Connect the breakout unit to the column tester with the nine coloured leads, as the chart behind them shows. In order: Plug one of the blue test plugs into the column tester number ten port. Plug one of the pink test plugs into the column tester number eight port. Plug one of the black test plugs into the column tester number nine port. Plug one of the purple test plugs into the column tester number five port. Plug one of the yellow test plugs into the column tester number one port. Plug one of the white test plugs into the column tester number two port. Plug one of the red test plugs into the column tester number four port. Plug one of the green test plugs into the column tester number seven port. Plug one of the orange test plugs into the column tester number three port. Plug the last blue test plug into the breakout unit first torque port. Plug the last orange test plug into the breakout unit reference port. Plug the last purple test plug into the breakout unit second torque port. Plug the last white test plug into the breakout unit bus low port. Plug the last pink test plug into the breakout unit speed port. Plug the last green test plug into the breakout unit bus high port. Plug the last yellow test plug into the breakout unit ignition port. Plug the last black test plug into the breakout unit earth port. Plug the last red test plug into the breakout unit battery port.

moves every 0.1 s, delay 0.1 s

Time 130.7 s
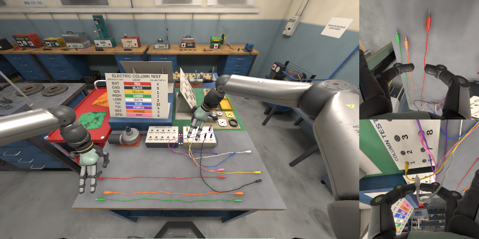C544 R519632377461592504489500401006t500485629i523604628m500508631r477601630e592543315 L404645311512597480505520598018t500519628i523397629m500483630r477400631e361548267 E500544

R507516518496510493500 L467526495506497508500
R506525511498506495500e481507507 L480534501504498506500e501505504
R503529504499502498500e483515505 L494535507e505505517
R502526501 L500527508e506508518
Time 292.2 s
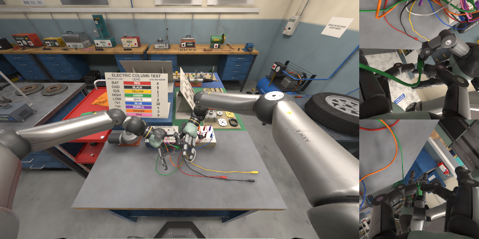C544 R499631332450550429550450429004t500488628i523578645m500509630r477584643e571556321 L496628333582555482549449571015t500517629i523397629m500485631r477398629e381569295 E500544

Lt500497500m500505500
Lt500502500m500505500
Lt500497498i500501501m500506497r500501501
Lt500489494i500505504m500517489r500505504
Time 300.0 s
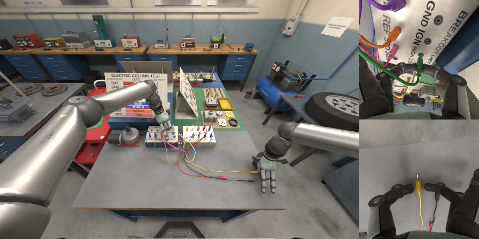C544 R607668319499599490498490401018t500481629i523602629m500517630r477602629e637554273 L479648385527596502474506596006t500513629i523397629m500490631r477397628e425559320 E500544

R500504499 L499502498
R499504499e498506504 L499502498
R498505499e498508504 L498502498
R499504499 L499503498
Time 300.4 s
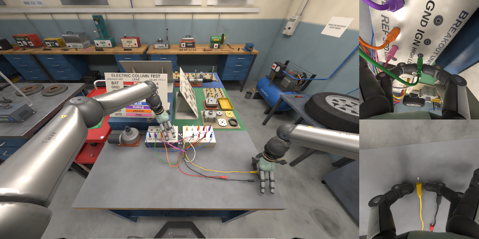C544 R607671319499599490498490401018t500481629i523602629m500517630r477602629e636555274 L479649386527596502474505596006t500513629i523397629m500490631r477397628e426560321 E500544

R499501499 L499505498
R499500499 L499507498
L498508498
L498508498
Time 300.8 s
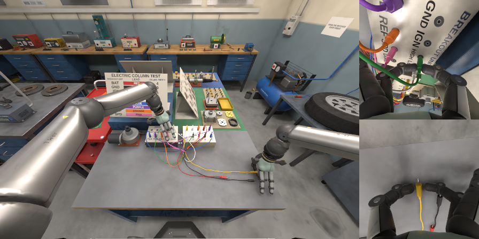C544 R607671319499600490498490401018t500482628i523602629m500517630r477602629e636556274 L479650386527596502474505596006t500513628i523397629m500490631r477397628e426560321 E500544

Rt500499501 L499509498
L499511498
L498512498500500501500
L499498499500500500500
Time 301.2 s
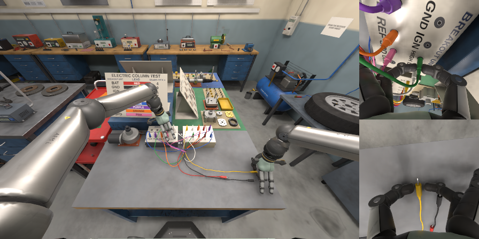C544 R607671320499600490498490401018t500482628i523602629m500517630r477602629e636556275 L479652386527596502474505596006t500513628i523397629m500489631r477397628e427561321 E500544

Rt500499502
L499497499
R499499499
hold
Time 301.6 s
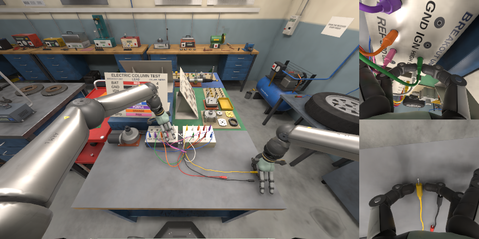C544 R607671319500599490498490401017t500482628i523602629m500517630r477602629e637556274 L479651385527596502474505596006t500513629i523397629m500490631r477397628e427561320 E500544

Rt500498502
Rt500497502 L499499498
L499504498
L498508498
L498511498
hold
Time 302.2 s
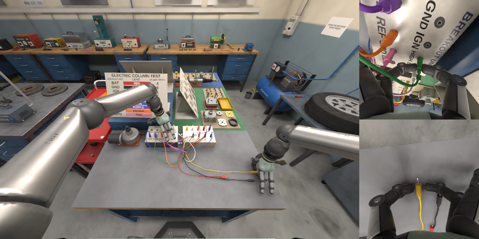C544 R607671319500600490498490401018t500482629i523602629m500517630r477602629e637556274 L479651386527596502474505596006t500513628i523397629m500490631r477397628e426561321 E500544

L498505498
L498500498499500501500
hold
hold
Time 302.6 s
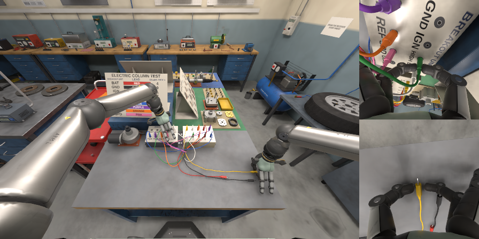C544 R607671320500599490498490401018t500482629i523602629m500517630r477602629e636556274 L479651386527596502474505596006t500513628i523397629m500490631r477397628e427561321 E500544

hold
Rt500501501m500498500 Lt500502501i500501501m500504497r500501501
R499500499500501500500t500504500m500495500 L498500498501501500500t500506501m500493499
Lt500510502m500488499
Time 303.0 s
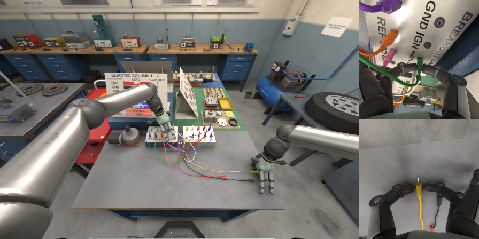C544 R607671319499600490498490401016t500482629i523602629m500516630r477602629e636556274 L479651386526596502474505597007t500514629i523397629m500489631r477397628e427561321 E500544

Rt500504500m500495500 L498500498500500500500t500509501m500488499
Rm500495500 L500498497t500504500m500490499
Rt500500501m500500501 L501496497
Rt500504497i500498502m500491494r500498502 L506495499t500499499
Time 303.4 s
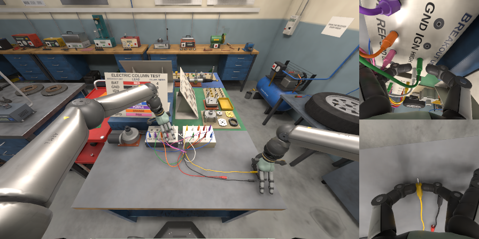C544 R607671319499600490497490401008t500486629i523602629m500512631r477602629e637556273 L479651385526596502475505597026t500522629i523397629m500478629r477397629e426561320 E500544

R499498499t500511493i500494505m500481486r500496504 L511494501t500499500m500499501
R500492499t500516489m500475480r500494505 L512486499501502499500m500502501
R499482500499499502500t500515490i500494505m500477483r500494505 L509476494502504497500m500505501
R497466499497498504500t500516490i500494505m500475482r500494505 L505463486503506495500
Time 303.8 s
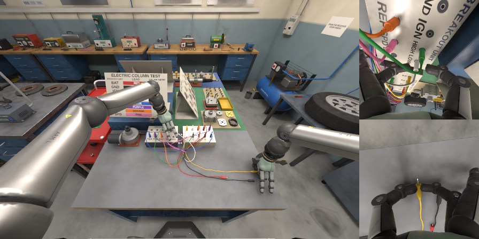C544 R607669319499599490497490401004t500488627i523597634m500510629r477598633e636556273 L484647385527596502477504597027t500521629i523398629m500477630r477397629e429560321 E500544

R493454498495498505500i500493505r500493505 L502457479504508494500
R479454501493497507500i500494504r500493505 L501461474505511491500m500502500
R465462503491496509500i500496503r500494504 L500471469506513490500
R453474506491496510500i500495503m500475481r500494504e482487532 L499480467506514489500
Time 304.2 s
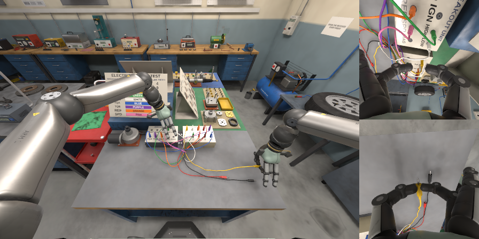C544 R601652320490598482503482402004t500488628i523590639m500510630r477590639e637551272 L486631377538593505490499600023t500521629i523398629m500481630r477397629e414554318 E500544

R447484507491496510500e478486537 L498485467506514489500
R445489507491496510500i500498501e475492538 L498487467506514489500
R445490506491496510500i500498501e475499536 L499487466507514489500
R445490505491496511500e474502534 L499487466507515489500
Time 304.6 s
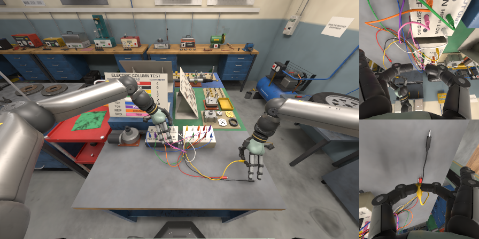C544 R579645323478592468512470405004t500488628i523586642m500510630r477585642e630547285 L486624363552585504510489599022t500521629i523398629m500481630r477397629e396556310 E500544

R444489505492496511500e470498533 L499487466506515489500
R445490505492496510500i500497501e468497532 L499487467506514489500
R446490506492497510500e466500530 L499487468506514489500e478504479
R445490506492497510500i500497501 L499487468506514489500
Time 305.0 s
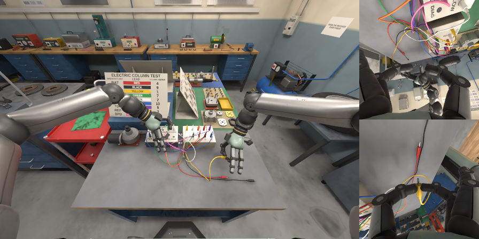C544 R555640325467583455523461411004t500488628i523583643m500510630r477585642e618545299 L487618349565576500528476593022t500521629i523398629m500481630r477397629e384558301 E500544

R444490506492496511500i500496502 L499486467507514489500
R445491505491496511500 L499488466507514489500
R444490506491496511500 L500487467507514489500
R445490506492497510500 L501489470506514489500
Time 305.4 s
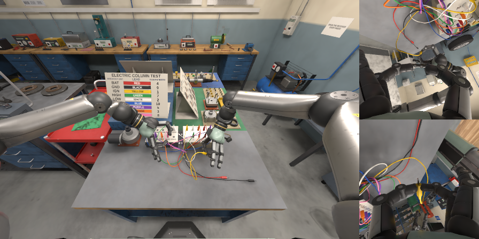C544 R531636328458570443534454418004t500488628i523579645m500510630r477585642e602549311 L487613335576565492541461582022t500521629i523398629m500481630r477397629e375561291 E500544

R445490505492497510500 L502493473506513490500
R447491505492497510500 L505504484504509493500
R451491505493497510500 L509514494502506495500
R465494503495498507500 L511521504501503498500
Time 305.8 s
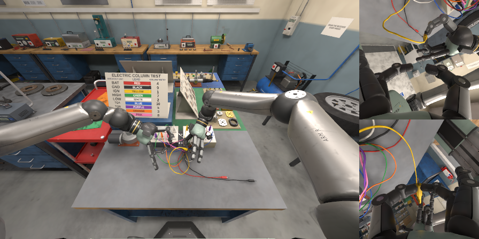C544 R507632331452556433545450426004t500488628i523578645m500510630r477585642e582553319 L489612327582556484548450572022t500521629i523398629m500481630r477397629e372563287 E500544

R478496502497498505500 L512525509
R491498500 L512525510500500500500
L511523510
R502499498500501500500 L509519508
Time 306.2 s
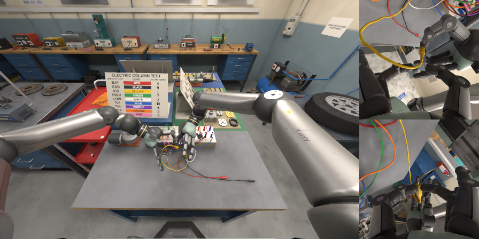C544 R498631332450550429550450429004t500488628i523578645m500510630r477585642e570555321 L493623330582555482549449571022t500521629i523398629m500481630r477397629e377568291 E500544

L507514505
hold
L501501500
hold
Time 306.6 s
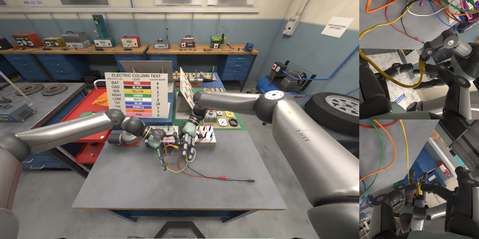C544 R498631332450550430550450429004t500488628i523578645m500510630r477585642e570555321 L495628332582555483549449571022t500521629i523398629m500481630r477397629e380571294 E500544

hold
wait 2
R502499498
R503500497
hold
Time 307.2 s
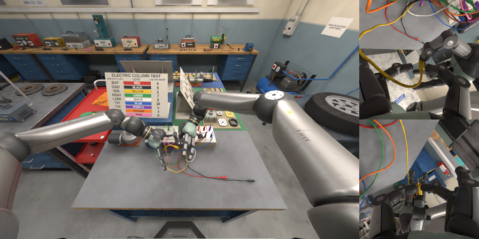C544 R498631332450550430550450429004t500488628i523578645m500510630r477585642e571555321 L495628333582555483549449571022t500521629i523398629m500481630r477397629e380571294 E500544

hold
hold
L502499499t500498500m500502500
L504499500t500496500m500505500
Lt500496500
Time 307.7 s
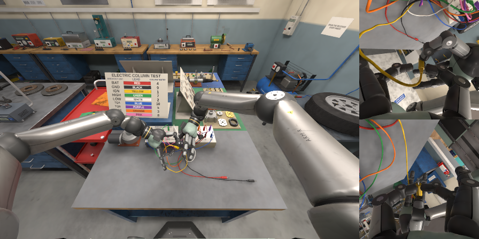C544 R499631332450550430550450429004t500488628i523578645m500510630r477585642e571555321 L495628333582555483549449571022t500521629i523398629m500481630r477397629e380571294 E500544

Lt500496499m500505500
Lt500496499m500505500
Lm500505501
Lt500502500m500505500
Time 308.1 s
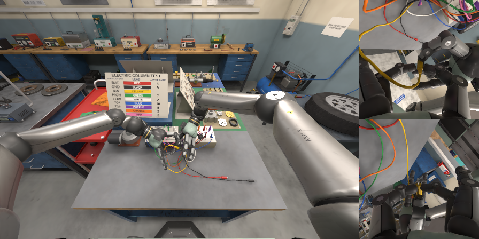C544 R499631332450550430550450429004t500488628i523578645m500510630r477585642e571555321 L496628333582555483549449571012t500516629i523398629m500487630r477397629e381571295 E500544

Lt500500499m500501500
Lt500493496i500503502m500511493r500503503
Lt500485492i500506505m500521485r500506505
Lt500481488i500506505m500526479r500506505
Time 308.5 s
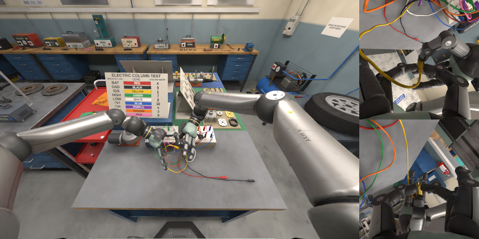C544 R499631332450550430550450429004t500488628i523578645m500510630r477585642e571555321 L496628333582555483549449571008t500516629i523399630m500490630r477398629e381571295 E500544

Li500506505r500506505
Li500506505m500526479r500506505
Li500507505m500527479r500507505
Li500507504r500506504
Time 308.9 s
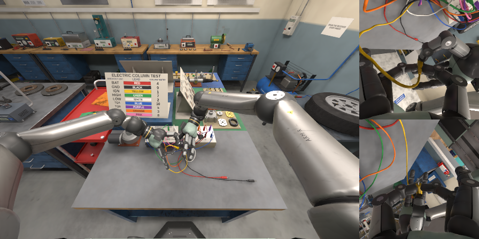C544 R499631332450550430550450429004t500488628i523578645m500510630r477585642e571555321 L496628333582555483549449571006t500514628i523406636m500490630r477405635e381571295 E500544

hold
Lt500482488i500506504r500505503
Li500507504r500505503
Li500494496r500493495
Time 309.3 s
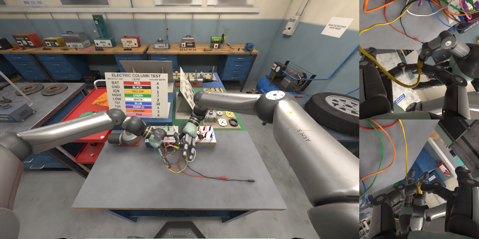C544 R499631332450550430550450429004t500488628i523578645m500510630r477585642e571555321 L496628333582555483549449571006t500514628i523414641m500490631r477412641e381571295 E500544

Li500486490r500486490
Li500484489
Li500487490m500528478r500490491
hold
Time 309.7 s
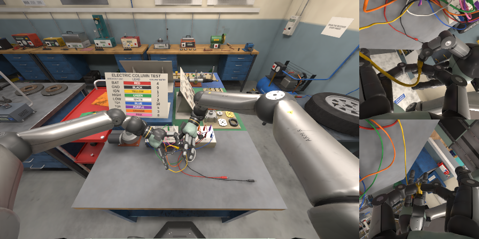C544 R499631332450550430550450429004t500488628i523578645m500510630r477585642e571555321 L496628333582555483549449571006t500514628i523404634m500490631r477402633e381571295 E500544

Lr500496496
Lr500495495
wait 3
Rt500508495m500486491
Rt500499500m500499500
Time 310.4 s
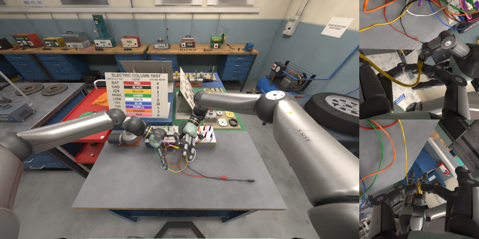C544 R499631332450550430550450429004t500488628i523578645m500510630r477585642e571555321 L496628333582555483549449571006t500514628i523397629m500490631r477399630e381571295 E500544

Rm500500501
Rm500501500
Rt500500499
R502500498t500499499m500500499
R507501501t500495500i500502499m500504500r500501499
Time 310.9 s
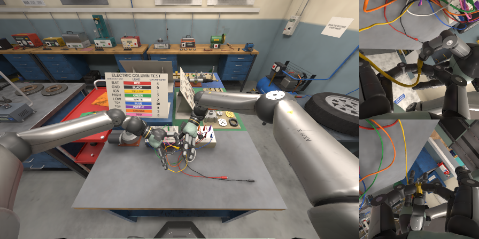C544 R499631332450550430550450429008t500486628i523578645m500512630r477585642e571555321 L496628333582555483549449571006t500514628i523397629m500490631r477399630e381571295 E500544

R514503504500500499500t500494501i500513493m500506500r500509494
R527506505501501498500i500518489r500513491 L499499502499498501500
R539508502503502496500t500498501i500517489m500503500r500513490 L497499507498496503500
R549508493507503492500i500512491m500501500 L494499514497492507500
